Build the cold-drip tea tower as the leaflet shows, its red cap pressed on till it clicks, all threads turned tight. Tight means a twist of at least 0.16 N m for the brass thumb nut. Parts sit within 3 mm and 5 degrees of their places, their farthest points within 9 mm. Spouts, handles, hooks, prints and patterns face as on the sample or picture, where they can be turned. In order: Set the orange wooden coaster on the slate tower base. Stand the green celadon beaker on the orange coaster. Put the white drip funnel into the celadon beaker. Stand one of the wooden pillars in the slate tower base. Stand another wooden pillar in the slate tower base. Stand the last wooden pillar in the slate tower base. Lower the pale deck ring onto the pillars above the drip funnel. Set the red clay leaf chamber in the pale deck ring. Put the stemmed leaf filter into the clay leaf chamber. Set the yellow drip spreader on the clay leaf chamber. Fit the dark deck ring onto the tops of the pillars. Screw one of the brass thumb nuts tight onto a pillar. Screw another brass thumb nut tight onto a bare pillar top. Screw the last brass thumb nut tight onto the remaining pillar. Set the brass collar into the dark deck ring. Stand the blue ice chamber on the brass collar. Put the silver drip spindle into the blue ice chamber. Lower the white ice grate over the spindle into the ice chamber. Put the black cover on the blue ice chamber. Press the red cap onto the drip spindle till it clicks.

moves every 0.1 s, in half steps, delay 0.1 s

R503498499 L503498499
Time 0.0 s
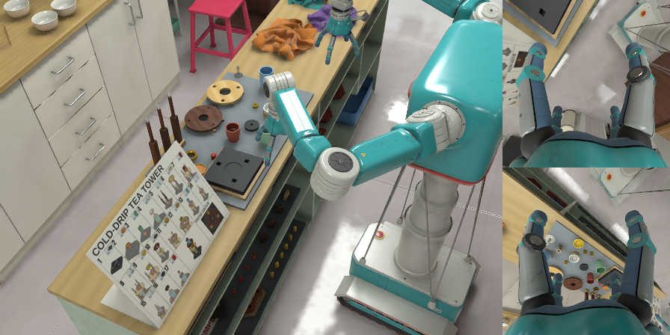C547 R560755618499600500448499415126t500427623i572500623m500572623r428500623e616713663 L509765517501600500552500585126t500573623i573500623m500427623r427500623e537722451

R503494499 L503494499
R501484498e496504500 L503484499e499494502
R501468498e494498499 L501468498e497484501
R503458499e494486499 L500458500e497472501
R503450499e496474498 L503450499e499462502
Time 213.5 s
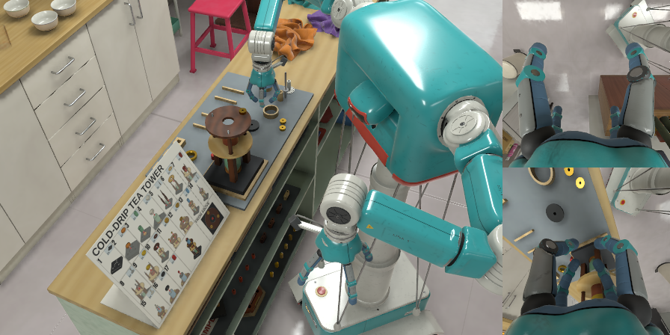C547 R499776583499600498494498400034t500476623i524500623m500524623r476500623e522700649 L531727391501600501466500594126t500573623i573500623m500427623r427500623e598692372

R541566566500442500500
R539566567500444500500
R540570565502446501500
R537574560502448501500
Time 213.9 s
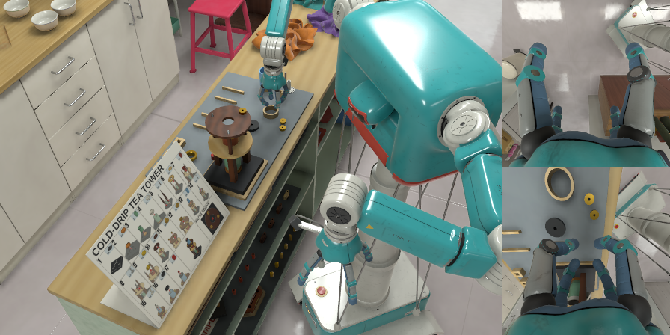C547 R507791597499600498535499406034t500476623i524500623m500524623r476500623e530696653 L531727391501600501466500594126t500573623i573500623m500427623r427500623e598692372

R530582546502460501500
R521586533500472500500
R513574516500484500500
R506552507
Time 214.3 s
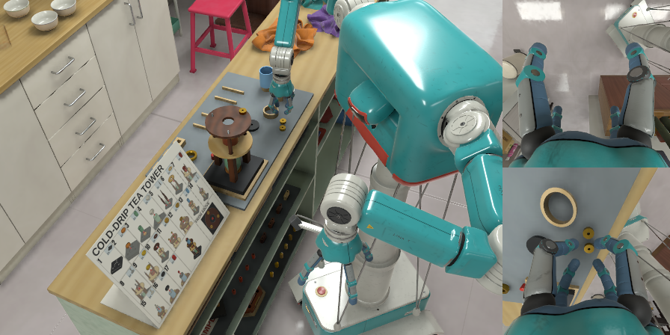C547 R513808607499600499562500421034t500476623i524500623m500524623r476500623e533703655 L531727391501600501466500594126t500573623i573500623m500427623r427500623e598692372

R502526501
hold
hold
hold
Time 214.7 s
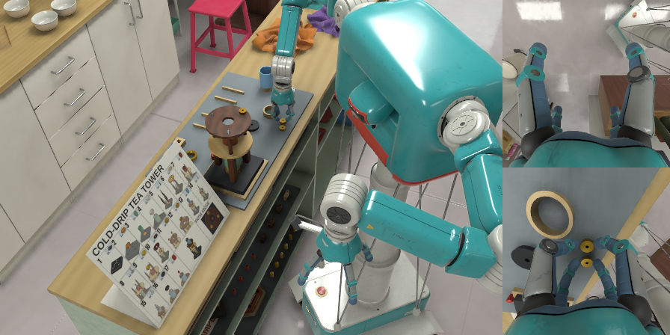C547 R514816608499600499564500423034t500476623i524500623m500524623r476500623e533710654 L531727391501600501466500594126t500573623i573500623m500427623r427500623e598692372

hold
R500498500
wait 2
R502510501500498500500
R503522499501498498500
R503528499
R502524501
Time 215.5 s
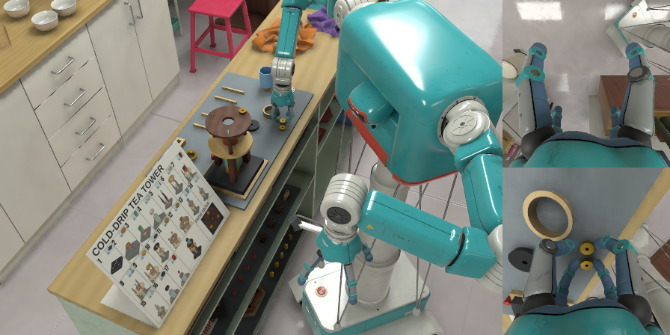C547 R514818608499600499564500423034t500476623i524500623m500524623r476500623e533712654 L531727391501600501466500594126t500573623i573500623m500427623r427500623e598692372

R502514501
hold
hold
hold
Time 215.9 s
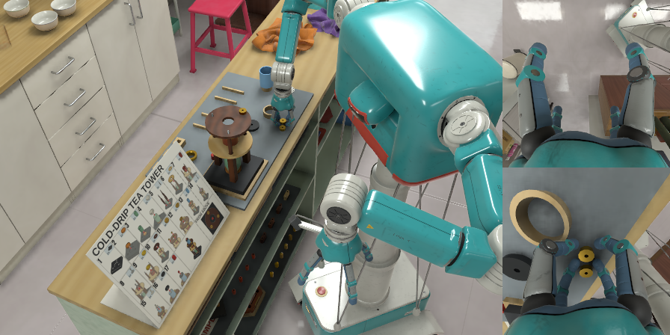C547 R514822608499600499564500423034t500476623i524500623m500524623r476500623e533715653 L531727391501600501466500594126t500573623i573500623m500427623r427500623e598692372

Rt500505500i494500500m500492500r505500500
Rm500490500
Rt500505500i494500500m500495500r505500500
Rt500505500i494500500m500495500r505500500
Rt500502499i498500499m500499499r501500499
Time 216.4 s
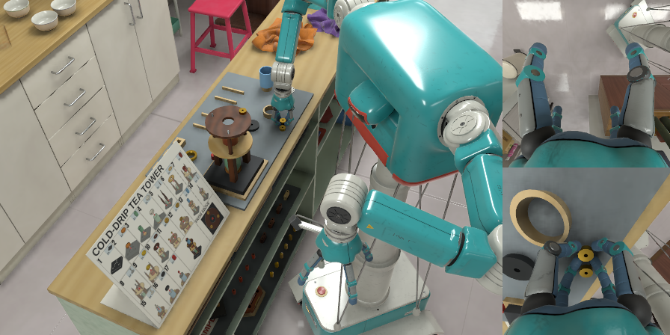C547 R514822608499600499564500423023t500481623i519500624m500517623r481500623e533715653 L531727391501600501466500594126t500573623i573500623m500427623r427500623e598692372

Rt500510495i484500492m500484492r515500492
Rt500519488i473500481m500472481r527500482
Rt500522486i469500478m500468477r530500479
R500486500t500522486i470500478m500469477r530500479
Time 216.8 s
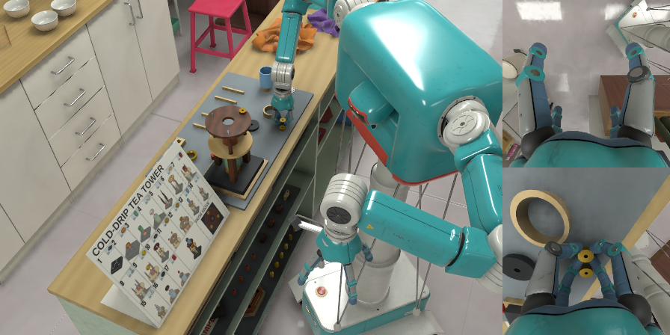C547 R514822608499600499564500423017t500484622i515500622m500515622r485500621e533715653 L531727391501600501466500594126t500573623i573500623m500427623r427500623e598692372

R500466500t500523485i469500476m500467475r531500477
R500440500500498500500i468500476
R501414498r531500477
R498400490500492500500
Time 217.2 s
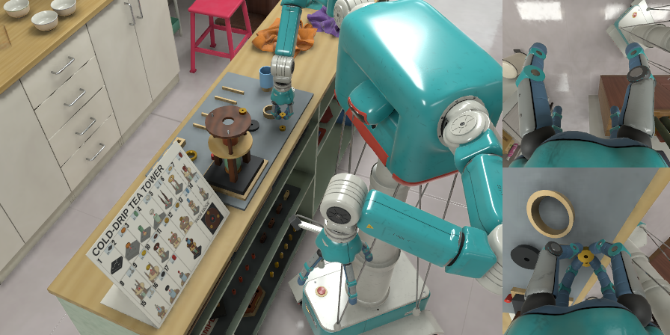C547 R514813608499600499565500424016t500484622i515500622m500514622r485500621e533709654 L531727391501600501466500594126t500573623i573500623m500427623r427500623e598692372

R491400475500482500500
R485410454500468500500
R478424434498456499500
R472436423499446497500
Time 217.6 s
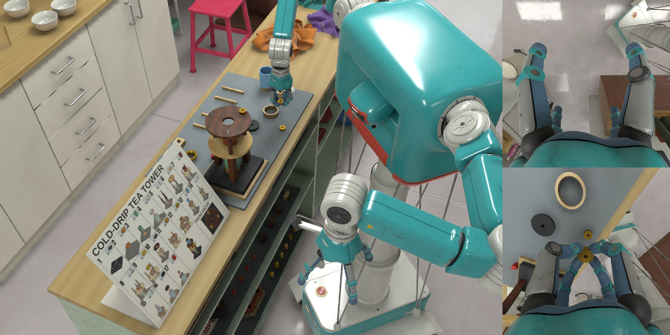C547 R512793601499600499577500436016t500484622i515500622m500514622r485500621e532694654 L531727391501600501466500594126t500573623i573500623m500427623r427500623e598692372

R470440417500442500500
R473442416500442500500
R471440416500442500500
R471440416500442500500
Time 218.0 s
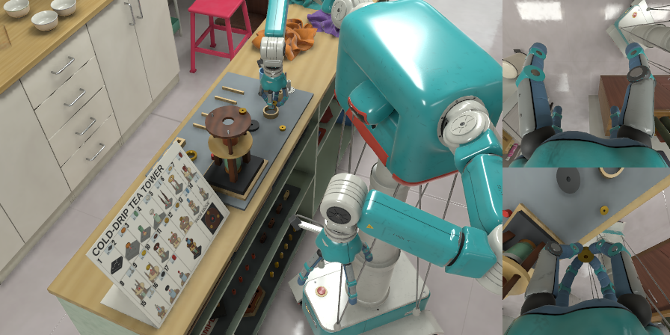C547 R505781584500600499596500474016t500484622i515500622m500514622r485500621e523700650 L531727391501600501466500594126t500573623i573500623m500427623r427500623e598692372

R471440416500442500500
R471442416498440499500
R471442416498440499500
R469442419500442500500
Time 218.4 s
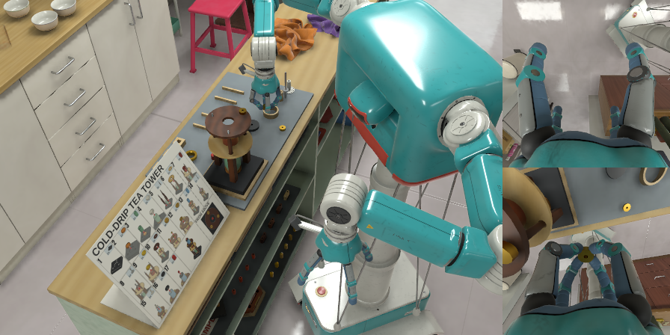C547 R499769566500600499598500517016t500484622i515500622m500514622r485500621e509707639 L531727391501600501466500594126t500573623i573500623m500427623r427500623e598692372

R463440423500442500500
R455440426500442500500
R449442432500442500500
R442442438500442500500
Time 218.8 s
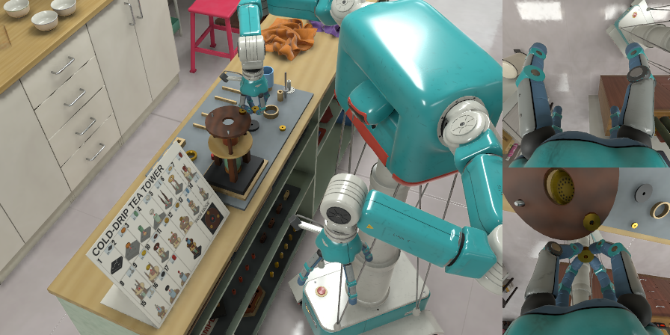C547 R490756549500600500582500557016t500484622i515500622m500514622r485500621e496708623 L531727391501600501466500594126t500573623i573500623m500427623r427500623e598692372

R436442442500442500500
R433462447497444501500
R435496453497448501500
R452524464500460500500
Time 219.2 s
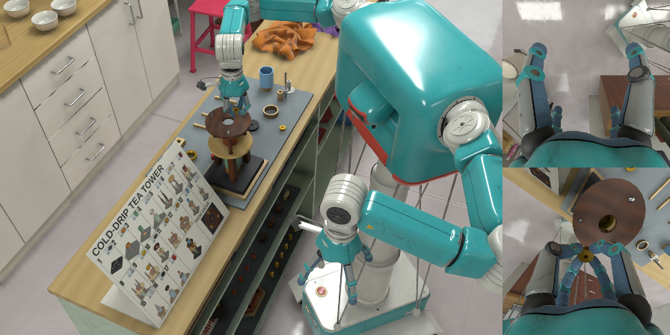C547 R476747537500600499552500585016t500484622i515500622m500514622r485500621e488704609 L531727391501600501466500594126t500573623i573500623m500427623r427500623e598692372

R477540482499480502500
R495536496499492502500t500523484i469500477m500467474r530500478
hold
R504500502
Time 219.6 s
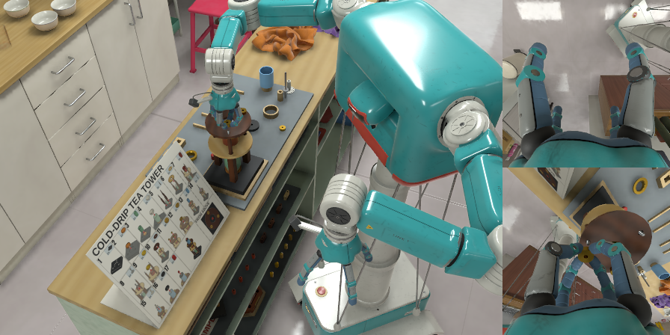C547 R471755534500600499539500592016t500485621i515500622m500514622r485500621e487708604 L531727391501600501466500594126t500573623i573500623m500427623r427500623e598692372

Ri468500476m500466473r531500477
R502498501
Rt500524483i468500475m500466472r532500476
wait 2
R502508505499502502500
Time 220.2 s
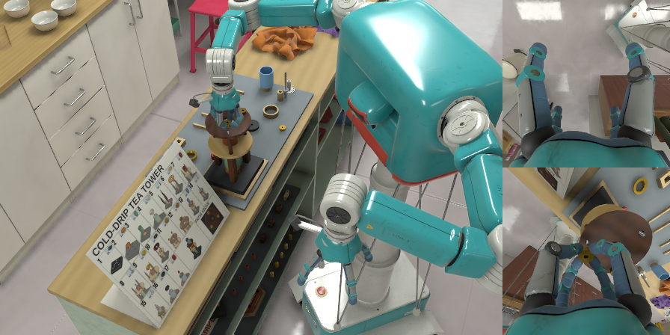C547 R471755534500600499539501592016t500485621i515500622m500514622r485500621e487708604 L531727391501600501466500594126t500573623i573500623m500427623r427500623e598692372

R501520507
R501522507
R501520503
R502518501
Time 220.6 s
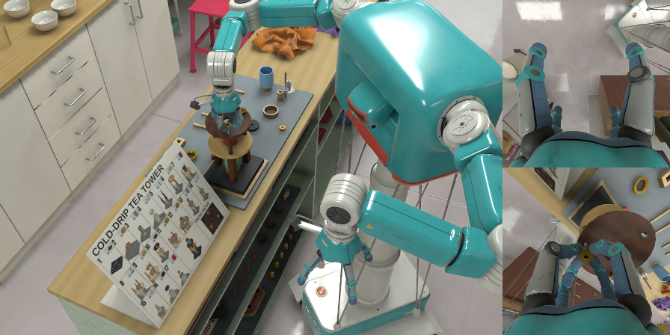C547 R471758535499600499540501592016t500485621i515500622m500514622r485500621e488710605 L531727391501600501466500594126t500573623i573500623m500427623r427500623e598692372

R502516501
R502508501
hold
Ri467500475m500465471
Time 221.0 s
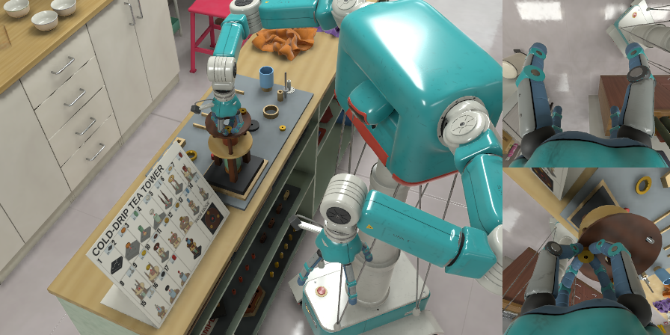C547 R471762535499600499540501592016t500485621i515500621m500514622r485500621e488712605 L531727391501600501466500594126t500573623i573500623m500427623r427500623e598692372

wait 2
R502500501500550500500
R502500501500600500500
R502500501500620500500
R502502501500622500500
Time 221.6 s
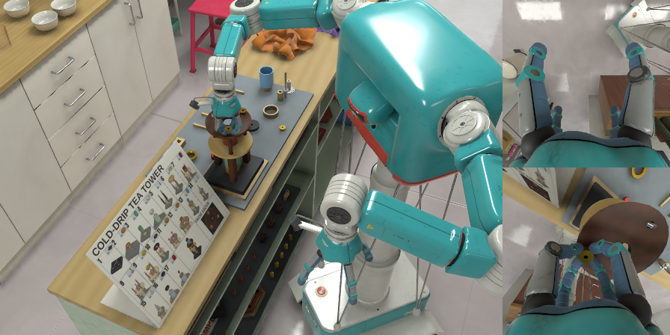C547 R471762534499600499569501573016t500485621i515500621m500514622r485500621e488713605 L531727391501600501466500594126t500573623i573500623m500427623r427500623e598692372

R502502501500622500500
R502500501501622498500
R502500501499622497500
R502502501498622499500e503510499
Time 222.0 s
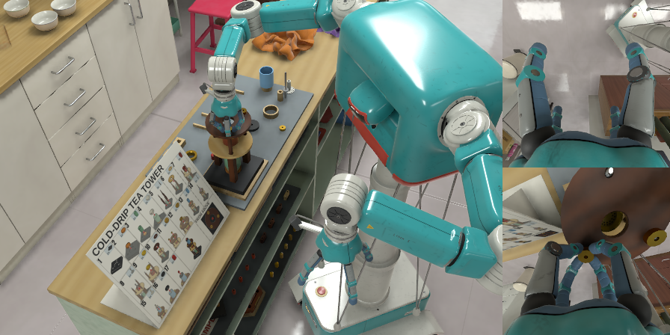C547 R471762534499600499600501493016t500485621i515500621m500514622r485500621e489716605 L531727391501600501466500594126t500573623i573500623m500427623r427500623e598692372

R502502501500622500500
R502500501500622500500
R502502501501622498500
R502502501501622498500
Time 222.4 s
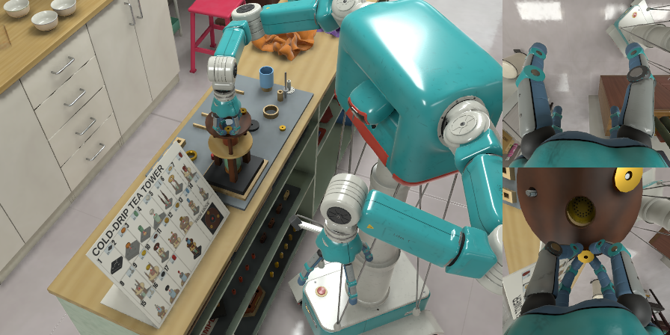C547 R471762534499600498558499418016t500485621i515500621m500514622r485500621e489718605 L531727391501600501466500594126t500573623i573500623m500427623r427500623e598692372

R502502501500622500500
R502502501500624500500e500500500
R502502501500624500500
R501502503500622500500
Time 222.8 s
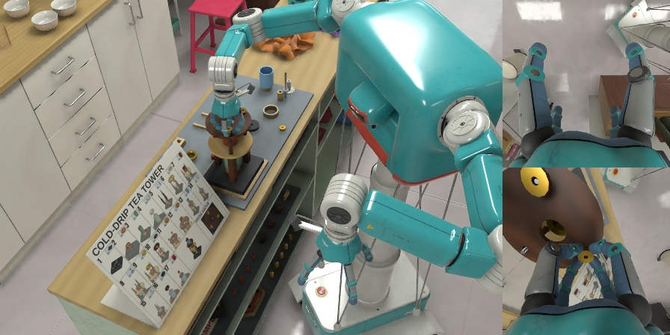C547 R471762534499600498473498404016t500485621i515500621m500514622r485500621e490720604 L531727391501600501466500594126t500573623i573500623m500427623r427500623e598692372

R501502503500622500500m500465469e500500500
R502502501499622497500e498492504
R502502501499622497500
R502502501500624500500e500502500
